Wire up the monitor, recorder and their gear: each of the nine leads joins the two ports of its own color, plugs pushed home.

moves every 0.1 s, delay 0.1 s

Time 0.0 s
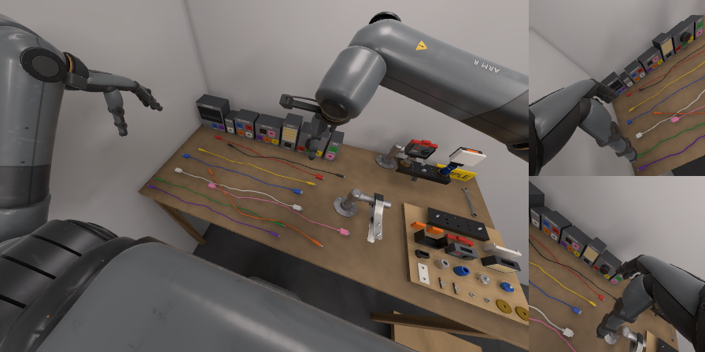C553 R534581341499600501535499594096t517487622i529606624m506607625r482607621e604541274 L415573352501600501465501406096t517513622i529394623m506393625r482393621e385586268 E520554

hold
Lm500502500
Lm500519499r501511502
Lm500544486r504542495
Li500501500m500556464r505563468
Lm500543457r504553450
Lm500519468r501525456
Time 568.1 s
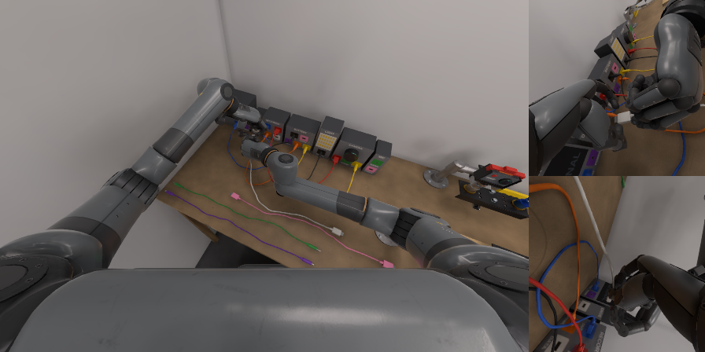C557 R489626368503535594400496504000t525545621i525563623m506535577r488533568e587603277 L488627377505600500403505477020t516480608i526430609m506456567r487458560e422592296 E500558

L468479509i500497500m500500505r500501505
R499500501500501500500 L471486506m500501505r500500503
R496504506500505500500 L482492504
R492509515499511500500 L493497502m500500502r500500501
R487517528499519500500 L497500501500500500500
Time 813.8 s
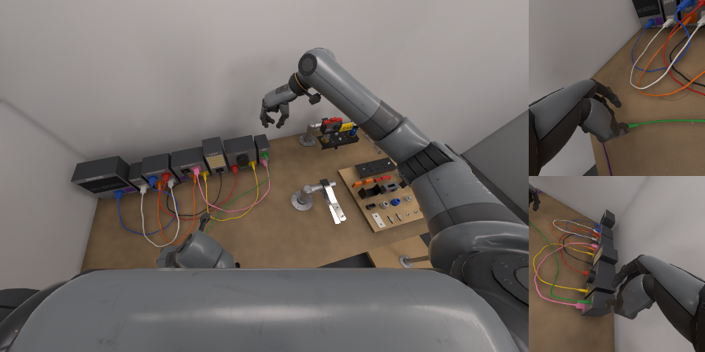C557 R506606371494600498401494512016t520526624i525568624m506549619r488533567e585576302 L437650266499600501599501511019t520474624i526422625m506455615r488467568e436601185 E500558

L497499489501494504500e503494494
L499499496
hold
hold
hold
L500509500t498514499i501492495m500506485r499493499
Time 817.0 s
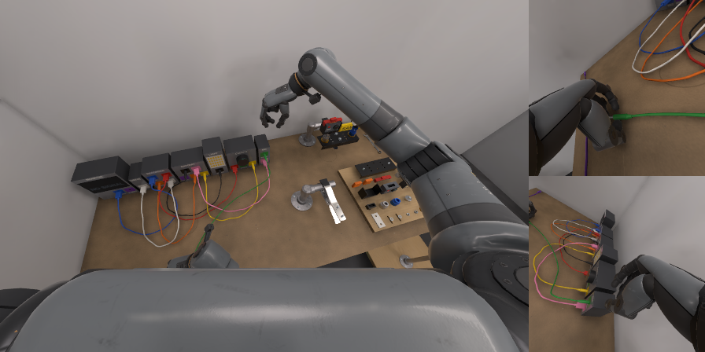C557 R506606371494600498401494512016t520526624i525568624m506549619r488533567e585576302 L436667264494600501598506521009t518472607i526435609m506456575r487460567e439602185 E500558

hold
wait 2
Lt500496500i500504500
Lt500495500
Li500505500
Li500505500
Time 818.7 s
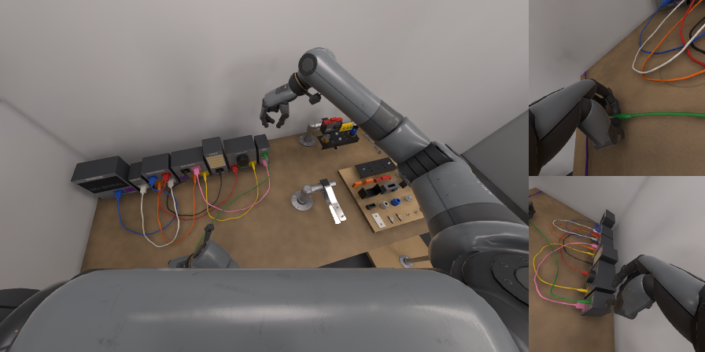C557 R506606371494600498401494512016t520526624i525568624m506549619r488533567e585576301 L436667263494600501598506521000t518466607i525445609m506456572r487460564e439602185 E500558

Lm500500497r500500497
Lm500500497r500500497
hold
Lm500500497r500499498
hold
hold
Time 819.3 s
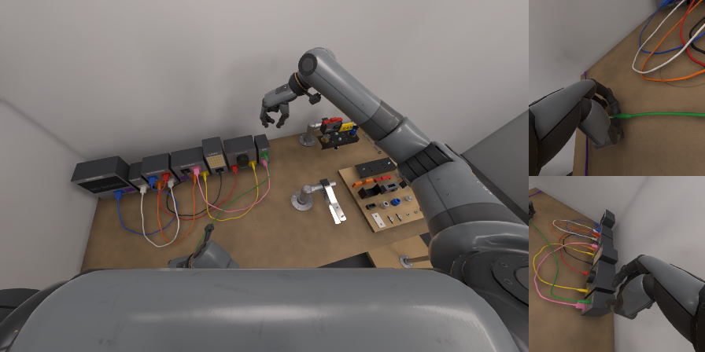C557 R506606371494600498401494512016t520526624i525568624m506549619r488533567e585576301 L436667263494600501598506521000t517465607i525445609m506456567r487459559e439602185 E500558

R500501497501500500500 L500494500t501496499i500505497r500499499
R499502494503499500500 L500485501t501492497i499508495
R499503491506499500500 L503472504500504500500t502490495i499511493m500499499
R500505487508499500500 L507465509500509500500m500499498r500499499
R499507482510499500500 L512471517500517500500t502490496i499511493e498501501
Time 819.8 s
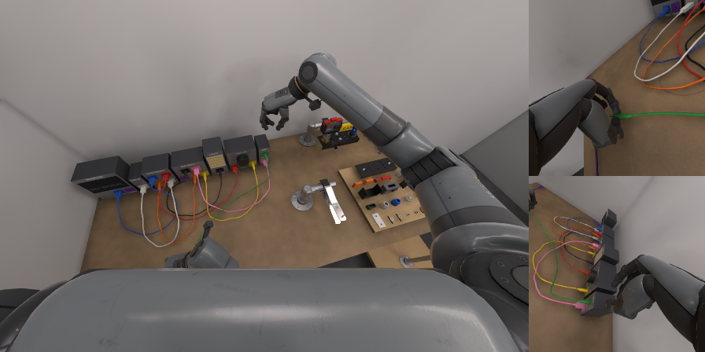C557 R506607369494600505401494511016t520526624i525568624m506549619r488533567e587577299 L437658265494600501598506516000t517464607i525446609m506456565r487458558e439601184 E500558

R498509478512498500500 L516481525500524500500r500499499e494505506
R498510475514497500500 L518487528500527500500
R498511473515497500500 L519488529500528500500t503490496r500500499
R497511472516498500500 L519489529500528499500
R497512472516498500500 L518489529500528499500
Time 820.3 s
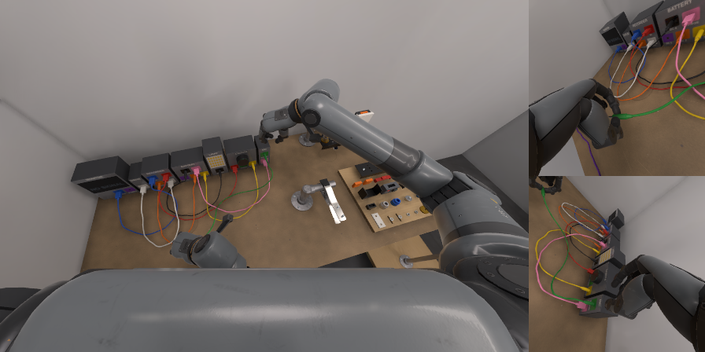C557 R505612357494595530400492505016t520526624i525568624m506549619r488533567e597584288 L446649279495600504595506470000t516464607i525446609m506455564r486457557e433604189 E500558

R498511472516497500500 L518488529500528500500
R498512472516497500500 L518488529500528500500e478509523
R498512474516497500500 L518489528500528499500e478508524
R497512474516497500500 L518490528500528499500e480507525
R497512473516497500500 L519491529500528499500e482507527
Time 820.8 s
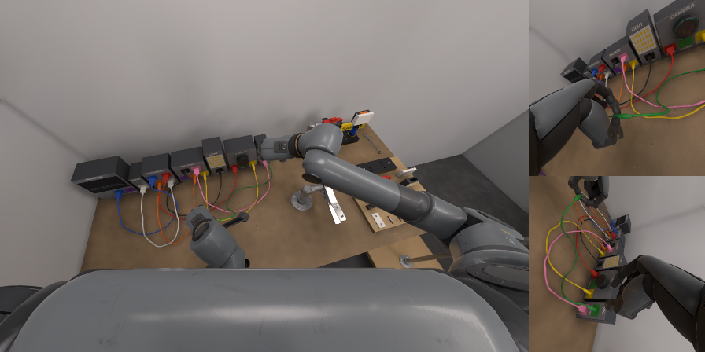C557 R504618343492582557400492498016t520526624i525568624m506549619r488533567e605592271 L456642295498600506567506426000t516464607i525446609m506455564r486457556e422609201 E500558

R498511473516498500500 L519493530500527499500e483506529
R498512475517498500500 L519494530500527499500e483505531
R497512477517497500500 L518496530500528500500
R495512480516497500500 L518498531500528500500
R494513484516498500500 L519499531500528499500
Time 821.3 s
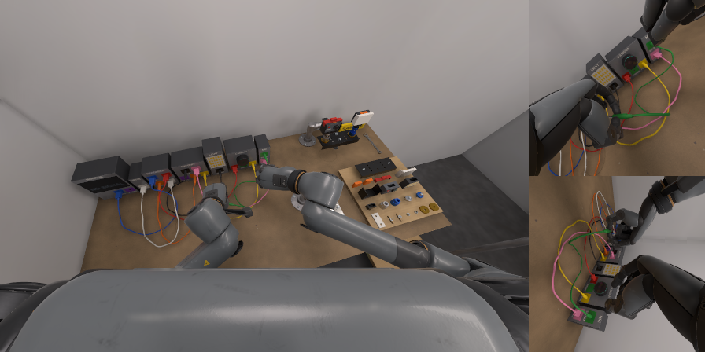C557 R502624329489560579401494491016t520526624i525568624m506549619r488533567e605601249 L467639311501600506519506402000t516464607i525446609m506455564r486457556e413613218 E500558

R492514488517498500500 L519500531500528499500
R491514491517497500500 L519500531500527499500e484496541
R490514495516497500500 L519500531500527499500e484493544
R489514500516498500500 L518500531499528499500
R488513504514498500500 L518500531499527499500
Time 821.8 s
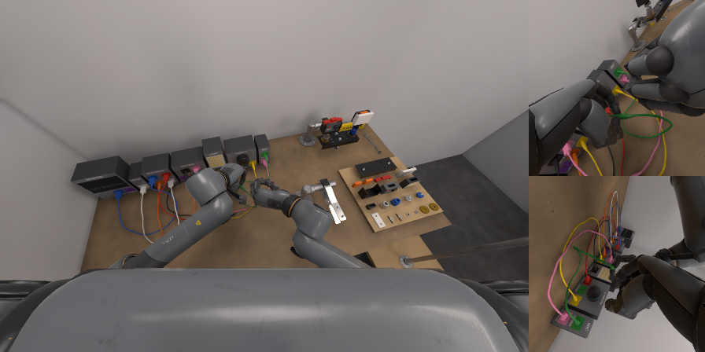C557 R497631325485534593401498484016t520526624i525568624m506549619r488533567e596609228 L478639328504600505467506406000t516464607i525446609m506455564r486457556e405612240 E500558

R488512505512498500500 L518500530500526499500
R491509506509499500500 L515500525500522499500
R494506505506499500500 L511500519499517499500
R497503502503499500500 L507500511499510500500
R499501501 L503499505500504500500
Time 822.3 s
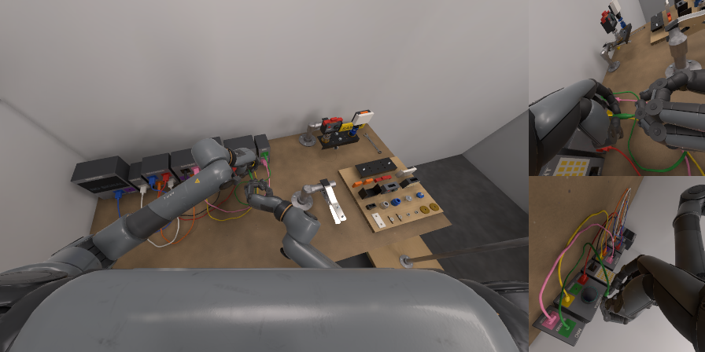C557 R492635327482517597402501482016t520526624i525568624m506549619r488533567e583615220 L487639341506600502432505427000t516464607i525446609m506455564r486457556e402605261 E500558

L501499502
L500500501500501499500
hold
hold
L500500500500499500500
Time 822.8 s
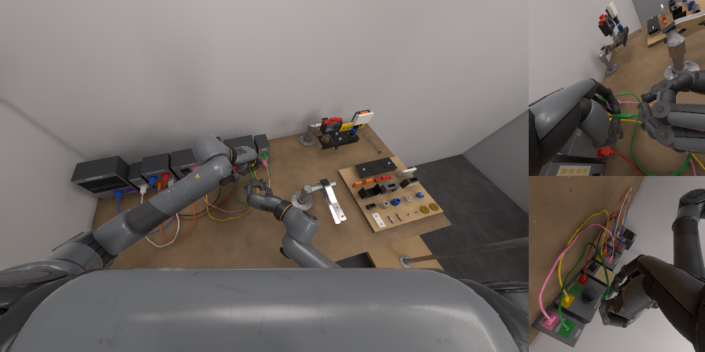C557 R492635328482517597402501481016t520526624i525568624m506549619r488533567e582615221 L487639342507600502430506429000t516464607i525446609m506455564r486457556e402604264 E500558

hold
hold
Li499512492
hold
hold
R498502505503499501500
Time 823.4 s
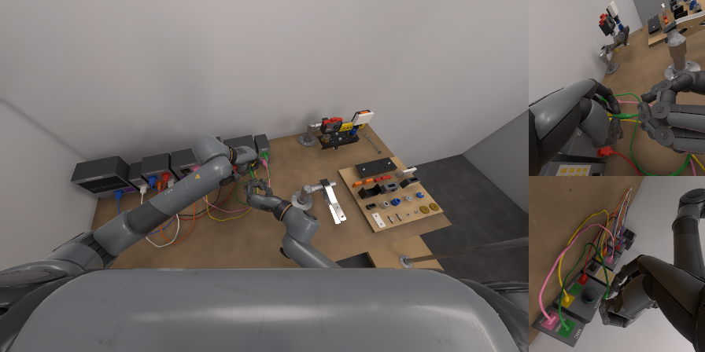C557 R492635328482517597402501481016t520526624i525568624m506549619r488533567e582615221 L487639342507600502431506428000t516464607i525446609m506455564r486457556e402604263 E500558

R496504512506498502500
R494505519507497502500
R493506521506496502500 L500500500
R495504515504498501500
R498502507
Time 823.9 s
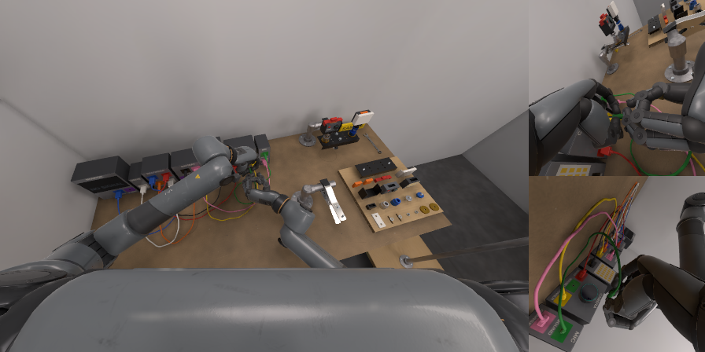C557 R489637336477506597403500477016t520526624i525568624m506549619r488533567e578618226 L487639342507600502431506428000t516464607i525446609m506455564r486457556e402604263 E500558

hold
hold
hold
hold
Lt504490496
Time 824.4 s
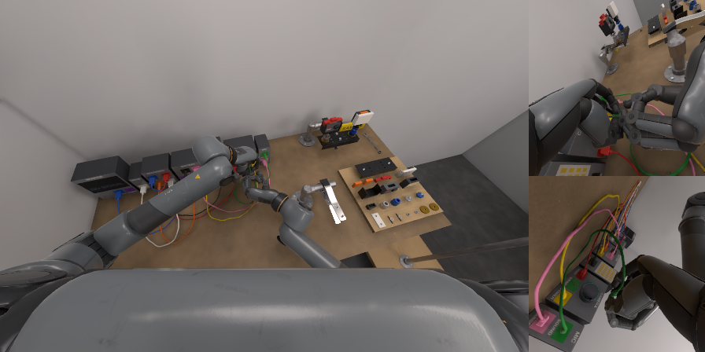C557 R489637337477506597403500477016t520526624i525568624m506549619r488533567e577618227 L487639342507600502431506428000t516464607i525446609m506455564r486457556e402604263 E500558

hold
hold
hold
hold
hold
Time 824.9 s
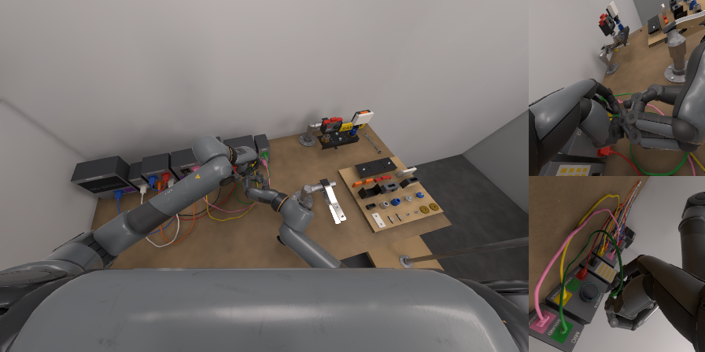C557 R489637337477506597403500477016t520526624i525568624m506549619r488533567e577618227 L487639342507600502431506428000t517464607i525446609m506455564r486457556e402604263 E500558

hold
hold
hold
Rt500501500i500499500
Rt500516499i499490499
Ri499485495
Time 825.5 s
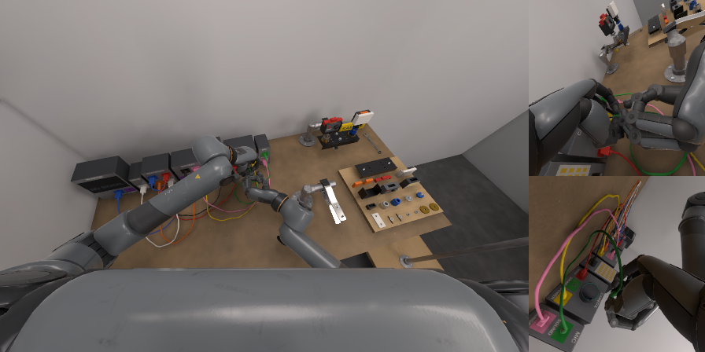C557 R489637337477506597403500477015t520527624i525567624m506549619r488533567e577618227 L487639342507600502431506428000t517465607i525446609m506455564r486457556e402604263 E500558

Ri499485495
Rt501507499i499485493
Rt502511497i499486493
Rt503516496i499486493
Rt505521493i499486492
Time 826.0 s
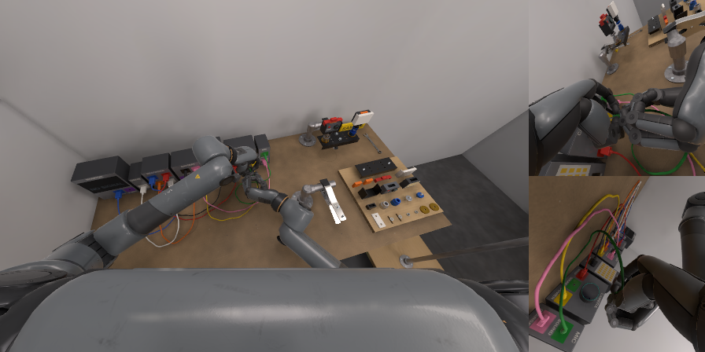C557 R489638337477506597403500477000t519536624i524555621m506548619r488533567e577618227 L487639342507600502431506428000t518465607i525446609m506455564r486457556e402604263 E500558

Rt506525490m500501500
Rt506527487
Rt504527486m500501501
Rt495499500 Lt502491497i499512491
Rm500499501
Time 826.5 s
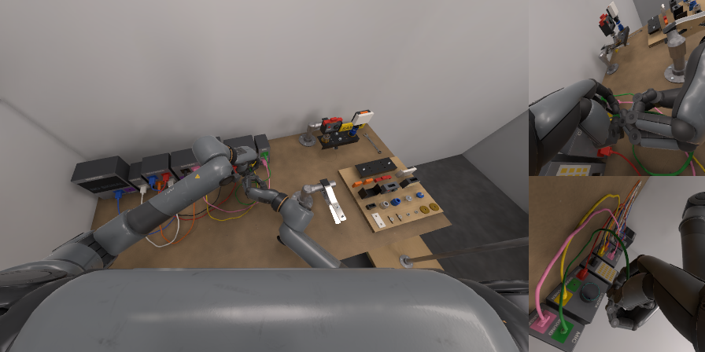C557 R489638337477506597403500477000t526544622i524554620m506549619r488533567e577618227 L487639342507600502431506428000t517464607i525446609m506455564r486457556e402604263 E500558

hold
Rt493502499
Rt490504498m500502501
Rt487507496
Rt488510495m500501501
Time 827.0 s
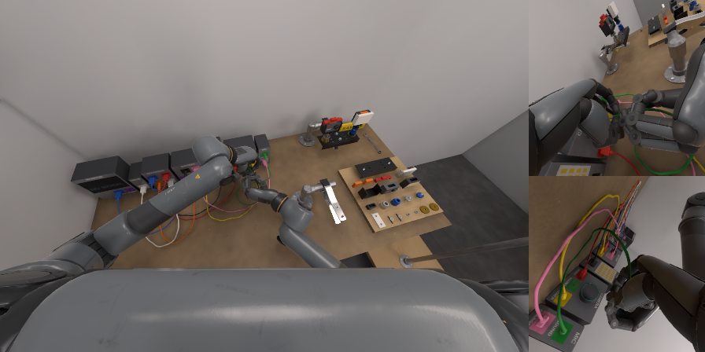C557 R489638337477506597403500477000t523539624i524551619m506548619r488533567e577618227 L487639342507600502431506428000t518465607i525446609m506455564r486457556e402604264 E500558

Rt489512495
Rt490516494i499492496
Rt491519493i499491495m500499500
Rt506505499
Rt515507499
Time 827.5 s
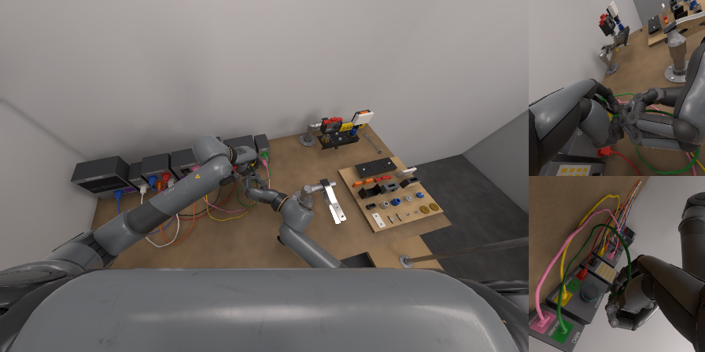C557 R489638337477506597403500477000t510539623i524554620m506550621r488533567e577618227 L487639342507600502431506428000t517465607i525446609m506455564r486457556e402604263 E500558

Rt516512497
Rt516518493m500501500
Rt512521491m500502501
Rt503516492i499491495
Rt494503499
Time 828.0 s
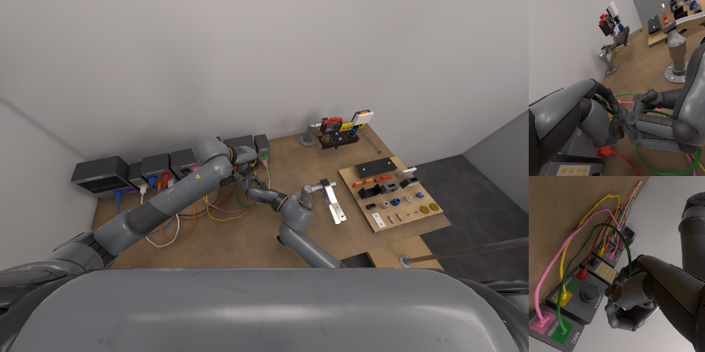C557 R489638337477506597403500477000t531545621i524553619m506548620r488533567e577618227 L487639342506600502431506428000t517464607i525446609m506455564r486457556e402604264 E500558

Rt490499501m500501500
Rt491498501
Rt493500500
Rt491500500
Rt487502499
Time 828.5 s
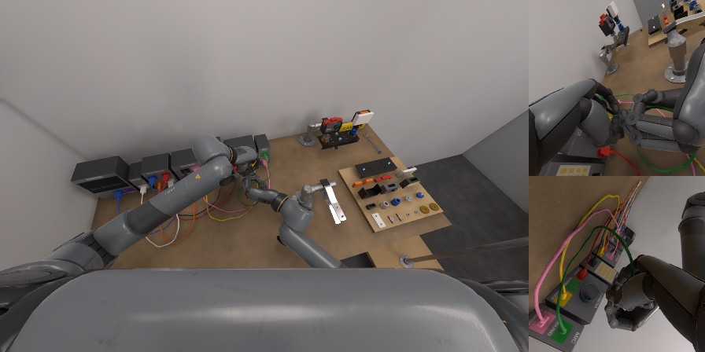C557 R489638336477506597403500477000t525541623i524551618m506549620r488533567e577618227 L487639342507600502431506428000t518465607i525446609m506455564r486457556e402604263 E500558

Rt486503498
Rt487505497
Rt487507496i499493496m500498499
Rt488509496
hold
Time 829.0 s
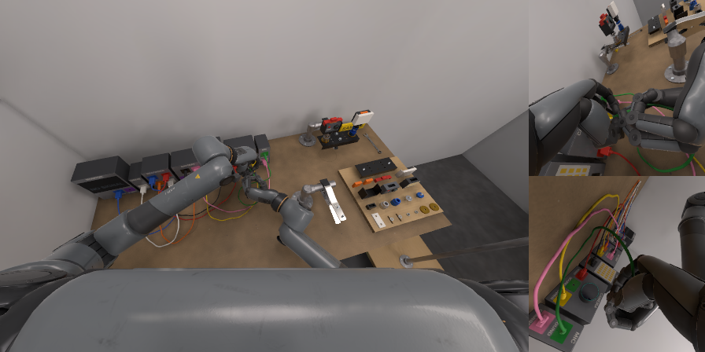C557 R489637336477506597403500477000t523539623i524551618m506550620r488533567e577618227 L487639342507600502431506428000t517465608i525446609m506455564r486457556e402605263 E500558

Rt496492500i501510504m500499499
Rt493486499i501510502
Rt491487498
Rt495487498i501507499
Rt501497501i501512502
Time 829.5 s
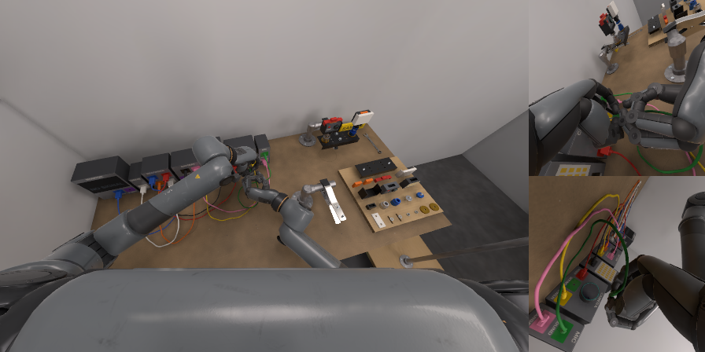C557 R489637337477506597403500477011t515527622i525561620m506549619r488533567e577618227 L487639342506600502431506428000t517465607i525446609m506455564r486457556e402604263 E500558

Rt504501502i501508503
Ri500501502
Ri500497502
Ri500498502
Ri500501502
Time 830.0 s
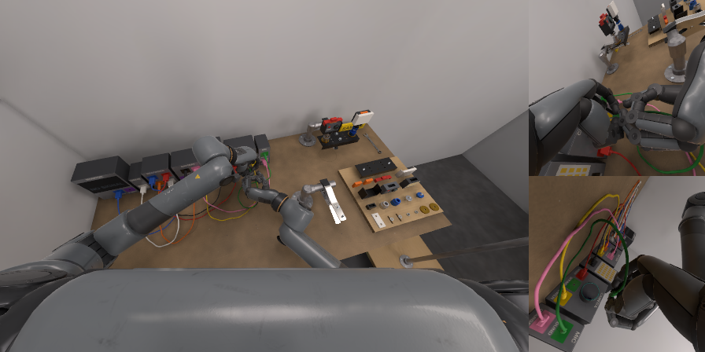C557 R489637337477506597403500477015t518526624i525567623m506549619r488533567e577618227 L487639342506600502431506428000t517465607i525446609m506455564r486457556e402604263 E500558

hold
hold
R501501500500496500500
R503501501500492499500
R504501502
hold
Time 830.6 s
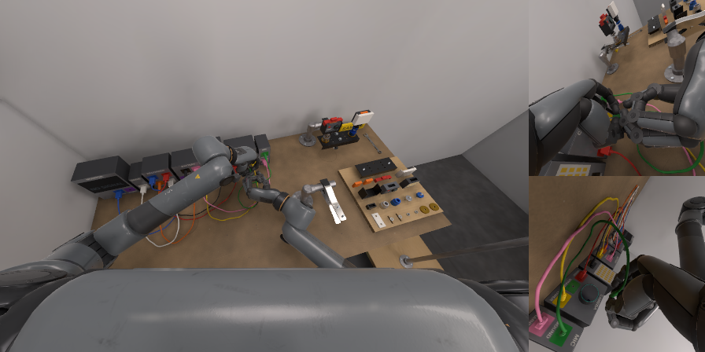C557 R489638337472506596404501471016t519527624i525568625m506549619r488533567e582617231 L487639342507600502431506428000t517465607i525446609m506455564r486457556e402604264 E500558

hold
hold
hold
R500500500
Rt500509500i499492500
